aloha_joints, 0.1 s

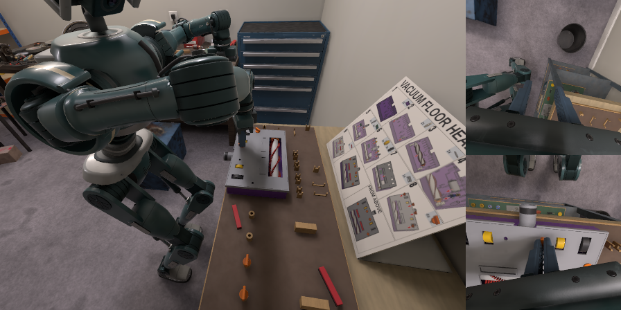R joints 105 9 -110 104 -79 70 72, 369 23 72, 0 0 -100, -31 95 0, 4. L joints 118 95 -100 140 -78 104 -45, 260 346 165, 0 1 -100, 100 0 0, 40. Torso joints 353. Base. Camera 430 -528 507, -13 74 -66, 99 14 -4
[2.054, 1.665, -1.748, 2.435, -1.369, 1.807, -0.779, 0.36, 1.831, 0.156, -1.924, 1.810, -1.381, 1.218, 1.263, 0.04, 0.353, 0.000, 0.000, 0.000]

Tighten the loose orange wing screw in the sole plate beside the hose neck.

[2.054, 1.666, -1.748, 2.434, -1.369, 1.807, -0.780, 0.36, 1.856, 0.143, -1.947, 1.809, -1.366, 1.191, 1.768, 0.00, 0.353, 0.000, 0.000, 0.000]
